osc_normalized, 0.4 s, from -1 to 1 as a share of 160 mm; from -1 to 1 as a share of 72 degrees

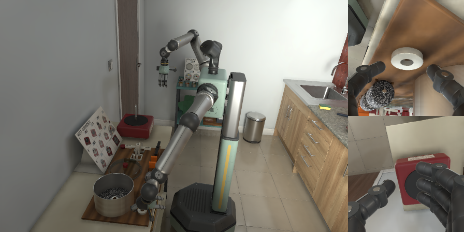R 407 -156 400, 0 0 -100, 0 100 0, 27, tips 0 -23 145, 23 21 147, 0 21 147, -23 21 147. L 318 739 44, 24 -42 -87, 87 49 0, 54, tips 0 37 145, 23 -102 129, 0 -35 147, -23 -102 129. Base. Camera 54 1675 1016, 13 -90 -43, -99 -16 5

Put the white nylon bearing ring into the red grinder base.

[-0.004, 0.004, -0.081, 0.000, 0.000, 0.000, 0.56, 0.000, 0.000, 0.000, 0.000, 0.000, 0.000, 0.000, 0.000, 0.000, 0.000, 0.000, 0.000, 0.000, -0.001, 0.006, 0.000, 0.000, 0.000, 0.14, 0.000, 0.000, 0.000, 0.000, 0.000, 0.000, 0.000, 0.000, 0.000, 0.000, 0.000, 0.000, 0.000, 0.000, 0.000]
